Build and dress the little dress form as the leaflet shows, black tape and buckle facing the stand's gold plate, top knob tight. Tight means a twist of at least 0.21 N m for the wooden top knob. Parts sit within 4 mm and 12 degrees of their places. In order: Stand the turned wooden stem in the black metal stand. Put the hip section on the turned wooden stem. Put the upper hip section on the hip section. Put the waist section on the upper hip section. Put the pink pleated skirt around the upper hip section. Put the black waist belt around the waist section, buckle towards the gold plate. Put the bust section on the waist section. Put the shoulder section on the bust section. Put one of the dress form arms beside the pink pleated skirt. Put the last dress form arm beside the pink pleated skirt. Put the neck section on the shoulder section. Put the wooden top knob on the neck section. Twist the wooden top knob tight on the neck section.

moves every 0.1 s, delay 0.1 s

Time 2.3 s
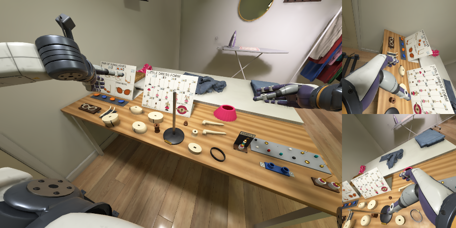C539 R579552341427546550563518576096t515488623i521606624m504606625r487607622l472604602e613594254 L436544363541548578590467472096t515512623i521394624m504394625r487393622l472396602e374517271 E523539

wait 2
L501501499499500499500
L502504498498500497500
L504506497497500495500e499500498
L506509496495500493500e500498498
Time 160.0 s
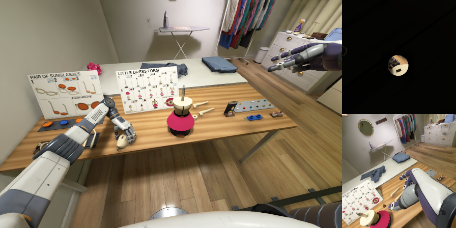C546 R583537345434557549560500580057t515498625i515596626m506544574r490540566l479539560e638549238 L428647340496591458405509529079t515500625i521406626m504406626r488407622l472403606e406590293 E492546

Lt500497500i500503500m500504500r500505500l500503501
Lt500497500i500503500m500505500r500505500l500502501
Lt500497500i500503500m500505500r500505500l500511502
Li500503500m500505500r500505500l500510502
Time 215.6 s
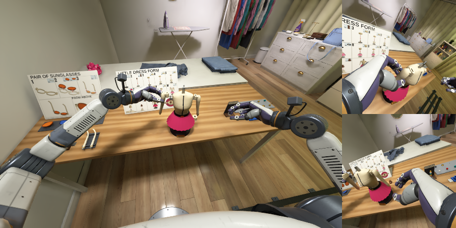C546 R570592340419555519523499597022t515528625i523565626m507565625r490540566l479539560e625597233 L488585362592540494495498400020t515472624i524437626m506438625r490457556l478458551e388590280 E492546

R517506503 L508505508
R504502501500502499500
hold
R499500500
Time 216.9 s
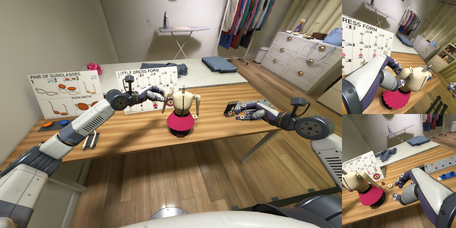C546 R576594341422558524529500596022t515528625i523565626m507565625r490540566l479539560e624597231 L490588365591541499500499400020t515472624i524437626m506438625r490457556l478458551e391591283 E492546

L500507500t504471489m499512495
L500506500
L500504500
hold
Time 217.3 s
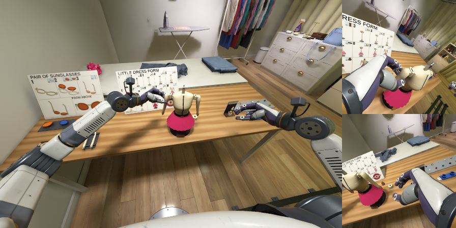C546 R576594341422558524529500596022t515528625i523565626m507565625r490540566l479539560e624597231 L490590365591541499500499400020t515472624i524437626m506438625r490457556l478458551e392593282 E492546

hold
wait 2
L500504500501500500500
L500507500502500500500
L500507500
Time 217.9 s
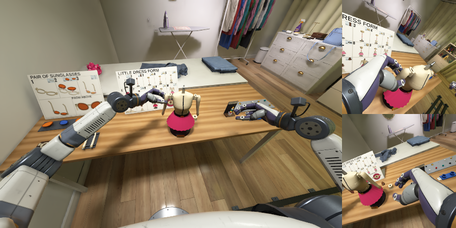C546 R576594341422558524529500596022t515528625i523565626m507565625r490540566l479539560e624597231 L490591365591541499500499400020t515472624i524437626m506438625r490457556l478458551e392593282 E492546

L499503500501499500500
hold
L500500500
hold
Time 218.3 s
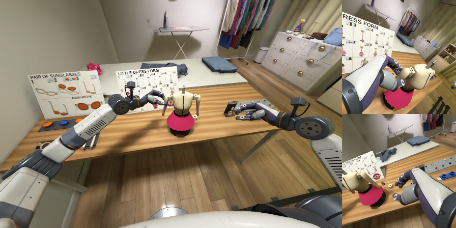C546 R576594341422558524529500596022t515528625i523565626m507565625r490540566l479539560e624597231 L490593365591541501500501400020t516472625i524437626m506438625r490457556l478458551e392594281 E492546

hold
hold
Lt502478493i499512496m500509497
Lt500492498i500504499m500503499
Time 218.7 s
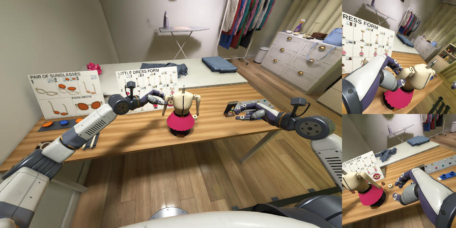C546 R576594341422558524529500596022t515528625i523565626m507565625r490540566l479539560e624597231 L490593365591541501500501400020t516472625i524437626m506438625r490457556l478458551e392594281 E492546

Lt500501500i500499500m500499500
Lt500503500i499497500m500497500
Lt500504500i499495500m500495500
Lt500507499i499491499m500491499r500502504l501502503
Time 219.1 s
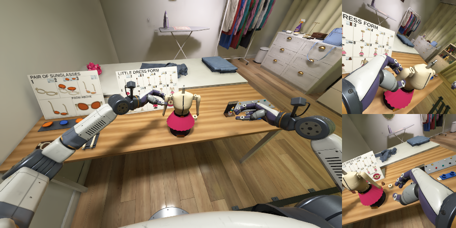C546 R576594341422558524529500596022t515528625i523565626m507565625r490540566l479539560e624597231 L490593365591541501500501400025t516475625i524434626m506435625r490457556l478458551e392594281 E492546

Lt500504500i500494500m500494500l500501503
Lt500501500i500498500r500502507l500501504
R499501502t500495500i500506500m500506501 L498498500r500500504
R492510513500503500500t500483500i500518500m500518501e504496509 L490491500r500500502
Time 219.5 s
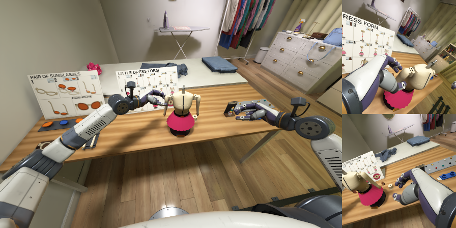C546 R576594341422558524529500596022t515528625i523565626m507565625r490540566l479539560e624597231 L490593365591541501500501400036t515479624i523428626m506428625r490459562l478459555e392594281 E492546

R484521525500507500500t500483500i500518500m500518500 L481481500r500500502l500500502
R477531532500510500500 L471471501
R474535533500512500500 L465468499r500500502
R473535531500513500500e474538528 L457474494500499501500r500500502l501500501
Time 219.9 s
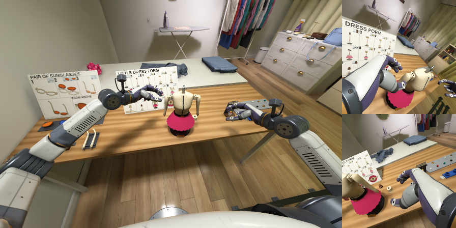C546 R570603351424558531538500592058t515511625i523584626m507584625r490540566l479539560e625597237 L482584365591541501501501400036t515479624i523428626m506428625r490459564l478460557e387590280 E492546

R473535531500514500500 L451485488500497502500e469484473
R472535532500514500500 L448494483500495502500e467486465
R472535533501513500500 L448500480500493502500l500501501
R472536532501512500500 L448505479500493502500
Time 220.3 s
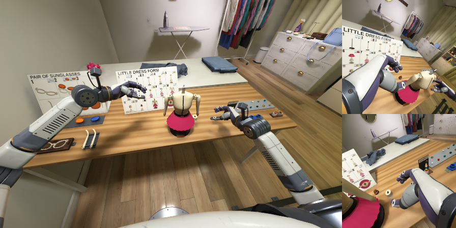C546 R559617365431558544555501584059t515510625i523584626m507584625r490540566l479539560e612614248 L462579360590544506506501400035t515479624i523428626m506428625r490459566l479460558e376583270 E492546

R473536531500510500500 L448506478500493502500
R476532525500506500500 L450507477499492502500l501500501
R481528520500504499500 L451508475499491502500
R489517510 L452509474499491503500
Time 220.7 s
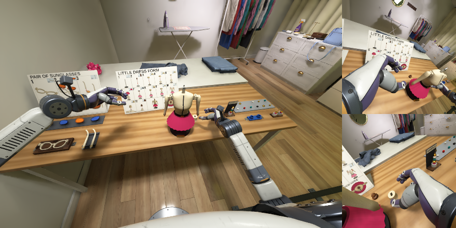C546 R549631376437557552564500577059t515510625i523584626m507584625r490540566l479539560e592627256 L441581351587546516517501402035t515479625i523428626m506428625r490459566l479461559e365578251 E492546

R496507504500501500500 L453511472499490503500
R500501500 L455512471499489503500
L458515469498488504500
L465515471498488504500
